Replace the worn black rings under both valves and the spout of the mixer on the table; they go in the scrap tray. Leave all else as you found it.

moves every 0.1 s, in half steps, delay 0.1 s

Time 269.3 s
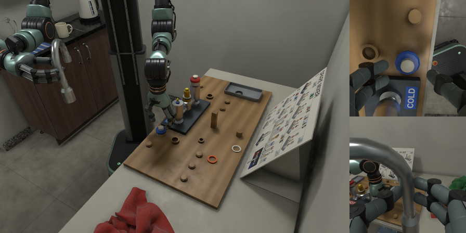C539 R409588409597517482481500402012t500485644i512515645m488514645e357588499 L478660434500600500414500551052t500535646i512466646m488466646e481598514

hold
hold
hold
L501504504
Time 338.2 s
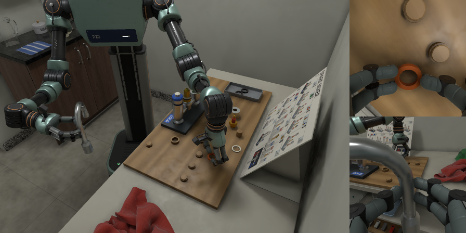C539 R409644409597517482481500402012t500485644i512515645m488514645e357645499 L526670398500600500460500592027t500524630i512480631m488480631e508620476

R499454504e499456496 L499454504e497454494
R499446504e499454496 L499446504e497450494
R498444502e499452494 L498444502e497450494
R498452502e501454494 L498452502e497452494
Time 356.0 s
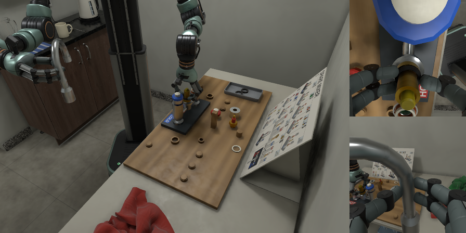C539 R409587409597517482481500402012t500485644i512515645m488514645e357588499 L506652464500600500414500551026t500524629i512481630m488481631e516595544

L499490504t500494498i500506498m500506498
L499484504m500507497
L498462502t500493497i500507497
L499438504
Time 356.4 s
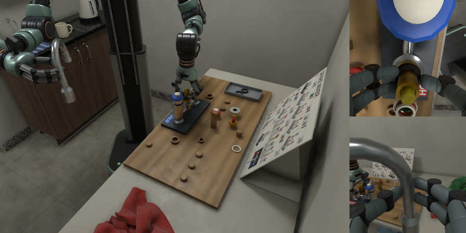C539 R409587409597517482481500402012t500485644i512515645m488514645e357588499 L506650464500600500414500551025t500524630i512481631m488481631e517594544

L507428507
L520436513
L546466522
L573494534
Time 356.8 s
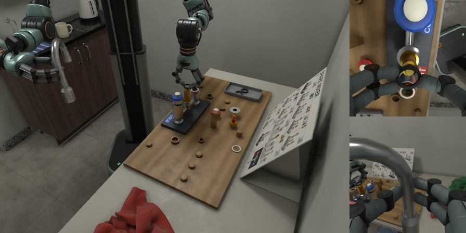C539 R409587409597517482481500402012t500485644i512515645m488514645e357588499 L508636466500600499414500551025t500524630i512482631m488481631e531585543

L588520542
L591532543
L593536543500498500500
L590534541
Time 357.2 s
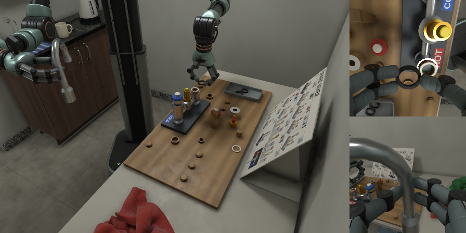C539 R410587409597517482481500402012t500485644i512515645m488514645e357588499 L527641474500600500414500551025t500524630i512482631m488481631e552560548

L588534542
L591536543
L588534542
L590534541
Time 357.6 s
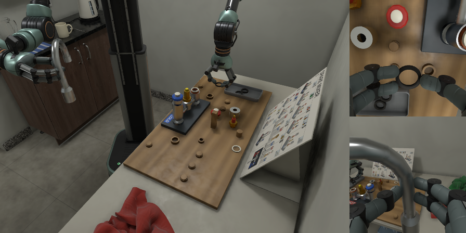C539 R409587409597517482481500402012t500485644i512515645m488514645e357587499 L544648481500600500414500550025t500524630i512482631m488481631e559544545

L593534543500498500500
L591536543
L587538544
L582540541
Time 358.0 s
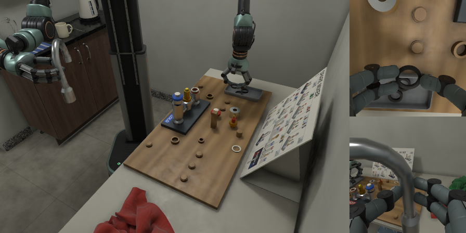C539 R409587409597517482481500402012t500485644i512515645m488514645e357588499 L564656489500600500413500550025t500524630i512482631m488481631e560540545

L567536533500500498500
L547530524
L523516514
hold
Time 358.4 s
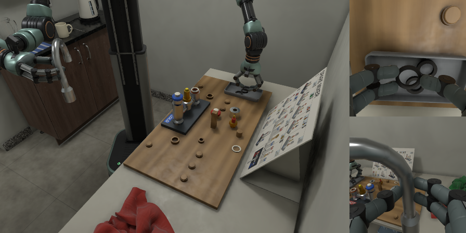C539 R409587409597517482481500402012t500485644i512515645m488514645e357587499 L579665497500600500413500549025t500524630i512482631m488481631e555553551

L498496500
hold
L498500502
L498514502
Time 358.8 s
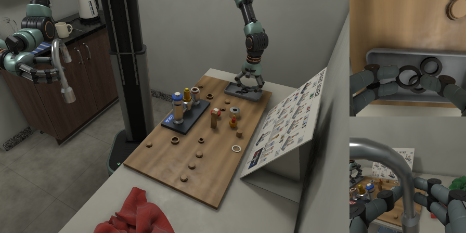C539 R409587409597517482481500402012t500485644i512515645m488514645e357587499 L579665497500600500413500549025t500524630i512482631m488481631e555553551

L498526502
L496532503
L498526502
L498514502
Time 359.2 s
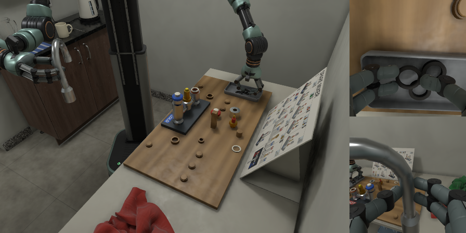C539 R409587409597517482481500402012t500485644i512515645m488514645e357587499 L579671497500600500413500549025t500524630i512482631m488481631e551562551

L498504502
hold
hold
hold
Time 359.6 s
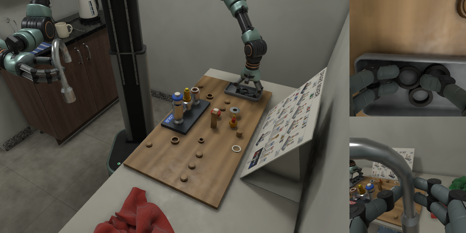C539 R409587409597517482481500402012t500485644i512515645m488514645e357587499 L579673497500600500413500549025t500524630i512482631m488481631e550563551

hold
L498496502
L496494503
hold
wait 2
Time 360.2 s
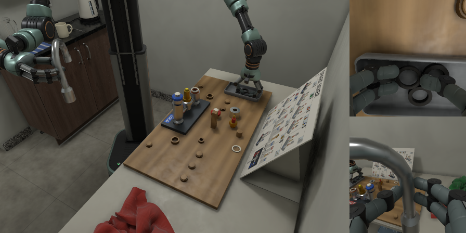C539 R409587409597517482481500402012t500485644i512515645m488514645e357587499 L579672497500600500413500549025t500524630i512482631m488481631e550563551

Lt500497499i500504499m500504499
L498496502t500501500i500501500m500501500
L498494502t500502500i500498500m500498500
Lt500503500i500496500m500496500
L498494502t500505500i500493500m500493500
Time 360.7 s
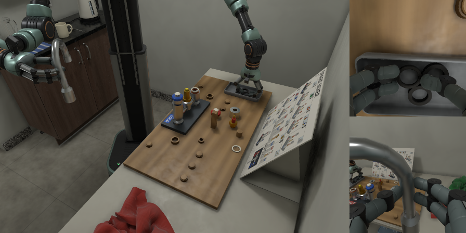C539 R409587409597517482481500402012t500485644i512515645m488514645e357587499 L579672497500600500413500549027t500525630i512481631m488481631e550562551

L498490500t500506500i500490500m500491500
L498476500t500504500
L497460496500502500500
L489442473500514500500
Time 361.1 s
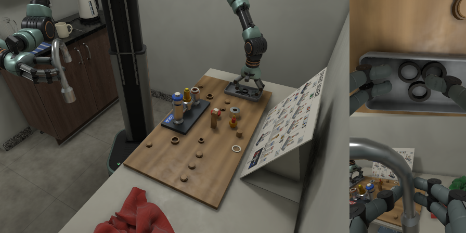C539 R409587409597517482481500402012t500485644i512515645m488514645e357587499 L579669496500600500413500550041t500530630i512472631m488472631e552560551

L479434447500530500500
L471428426500542500500
L470432420500544500500
L472434418500544500500
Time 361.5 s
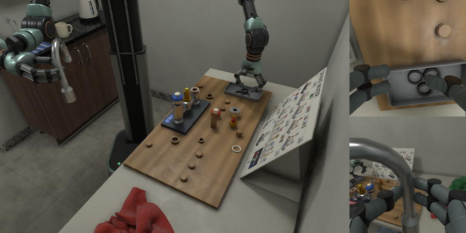C539 R409587409597517482481500402012t500485644i512515645m488514645e357587499 L574654482501600500429500571043t500531630i512471631m488471631e557549545

L472434418500546500500
L470436420500546502500
L470434418500546500500
L470436418498544500500
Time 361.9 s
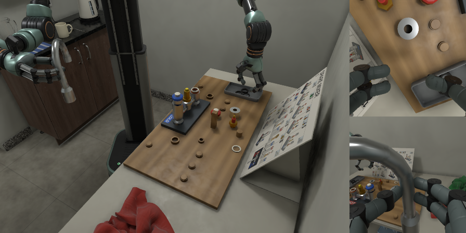C539 R409587409597517482481500402012t500485644i512515645m488514645e357588499 L569642466500600500453500588043t500531630i512471631m488471631e556553540

L470434418498546500500
L469434416500546500500
L469434416500546500500
L469434416500546500500
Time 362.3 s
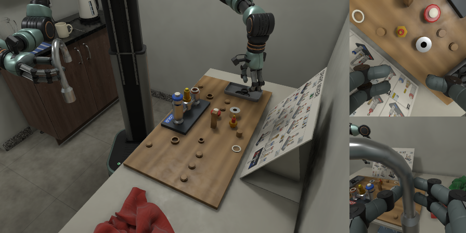C539 R409587409597517482481500402012t500485644i512515645m488514645e357588499 L563629448500600500485500599043t500531630i512471631m488471631e550563529

L470436418500546498500
L470434418500546498500
L470434418500546498500
L469436416500546500500
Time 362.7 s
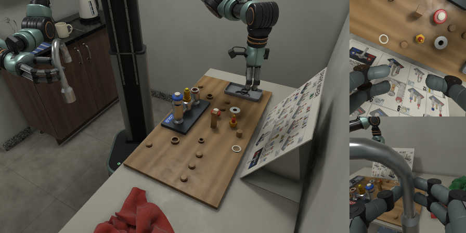C539 R409587409597517482481500402012t500485644i512515645m488514645e357588499 L557614428500600500522500597043t500531630i512471631m488471631e537569504

L467442416500546500500
L474454429498540498500
L481468448498530498500
L489482473500518498500
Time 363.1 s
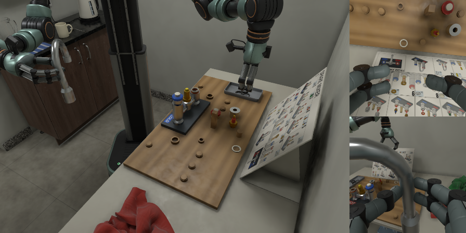C539 R409587409597517482481500402012t500485644i512515645m488514645e357588499 L552606413500600500547500588043t500531630i512471631m488471631e528564489

hold
hold
hold
hold
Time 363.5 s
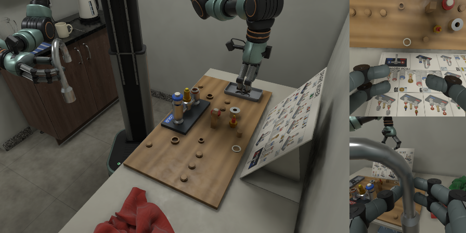C539 R409587409597517482481500402012t500485644i512515645m488514645e357588499 L551604411501600500552499585043t500531630i512471631m488471631e525562485

L496496503
R496500503 L496498503
R496508503e499506496 L496506503e497508496
R498518502e499518496 L499518504e497520496
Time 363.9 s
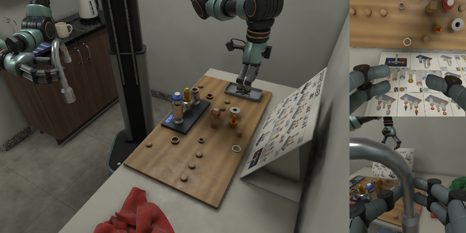C539 R409588409597517482481500402012t500485644i512515645m488514645e357588499 L551605411501600500552499586043t500531630i512471631m488471631e525562485

R498528502e501530496 L499528504e497530496
R498536502e501536496 L498536502e497536496
R498548502e500542498 L498548502e497542496
R498552502e502542498 L496552503e495544497
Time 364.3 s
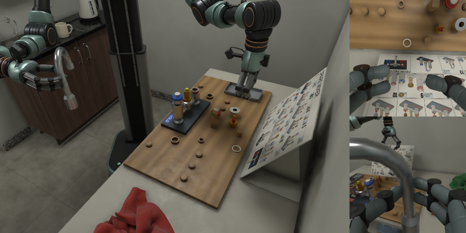C539 R409597409597517482481500402012t500485644i512515645m488514645e357596499 L551613411501600500552499586043t500531630i512471631m488471631e525570485

R499548504e502542498 L497546505e497542496
R499538504e499538496 L499538504e497538496
R499534504e499538496 L499534504e499536496
R499538504e499538496 L499538504e497538496
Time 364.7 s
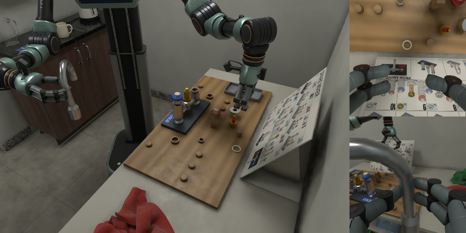C539 R409606409597517482481500402012t500485644i512515645m488514645e357605500 L551623411501600500552499586043t500531630i512471631m488471631e525579485

R496538503e499538496 L498538502e497538496
R496540503e499538496 L498538502e497538496
R498536502e499538496 L496536503e497538496
R498536502e501538496 L496534503e497538496
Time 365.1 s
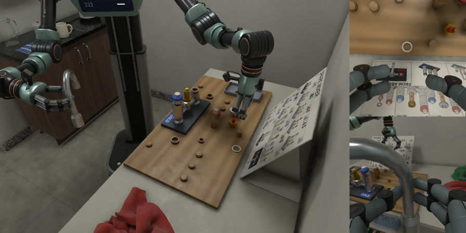C539 R409614409597517482481500402012t500485644i512515645m488514645e357612500 L551631411501600500552499586043t500531630i512471631m488471631e525586485

R498536502e501538496 L497538505e497540496
R498538502e499538496 L498538502e497538496
R498540502e499540496 L498540502e497540496
R498538502e499540496 L498536502e497538496
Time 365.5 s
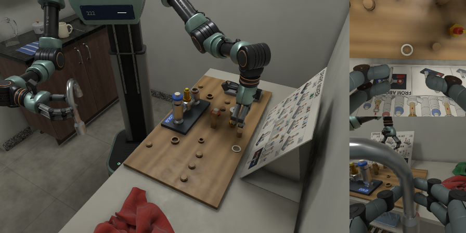C539 R409624409597517482481500402012t500485644i512515645m488514645e357623499 L551641411501600500552500586043t500531630i512471631m488471631e525597485

R498540502e499540496 L497540505e497540496
R499538504e499538496 L499538504e497538496
R499536504e499538496 L498536502e497538496
R498536502e499538496 L498536502e497538496
